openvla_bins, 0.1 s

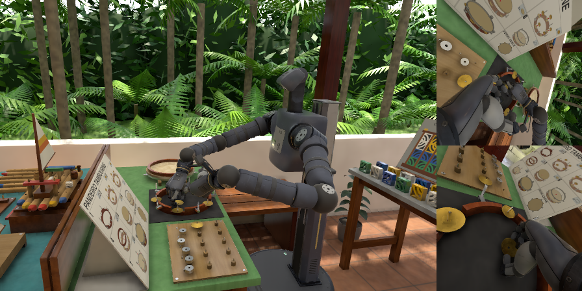R -175 257 1275, -5 97 24, -37 20 -91, 24, tips 16 20 106, 17 74 107, 6 44 68, -10 40 60, -21 40 55. L -91 116 1088, -23 -26 94, 65 -76 -5, 32, tips 15 -14 108, 16 -79 109, 6 -44 74, -10 -40 66, -21 -39 60. Base. Camera 581, 4 -96 -26

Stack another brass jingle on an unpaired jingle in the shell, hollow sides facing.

128 127 128 128 128 128 53 128 128 128 128 128 128 128 128 128 128 128 128 128 128 128 128 128 128 128 128 128 86 128 128 128 128 128 128 128 128 128 128 128 128 128 128 128 128 128 128
